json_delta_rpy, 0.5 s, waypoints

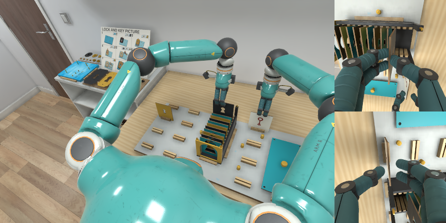R 590 -154 150, -10 0 -99, -99 0 10, 18, tips 0 -18 145, 12 17 147, -12 17 147. L 532 8 205, -10 0 -99, 99 -2 -10, 0, tips 0 6 143, 12 -7 145, -12 -7 145. Base. Camera -70 -161 798, 56 43 -71, 47 -87 -16

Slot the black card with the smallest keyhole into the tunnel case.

{"right": {"position": {"x": 0.1, "y": 0.0, "z": -0.1}, "thumb": {"thumb_x": 0.0, "thumb_y": 0.5, "thumb_z": -0.1}, "index": {"index_x": 0.0, "index_y": 0.0, "index_z": -0.1}, "middle": {"middle_x": 0.0, "middle_y": 0.7, "middle_z": -0.2}}, "left": {"position": {"x": 1.9, "y": 0.6, "z": -38.7}, "thumb": {"thumb_x": 0.0, "thumb_y": -22.6, "thumb_z": -13.6}, "index": {"index_x": 0.0, "index_y": 19.8, "index_z": -10.0}, "middle": {"middle_x": 0.0, "middle_y": 20.8, "middle_z": -11.8}}, "base": {"forward": -0.1, "left": -0.1, "turn_left": 0.0}}
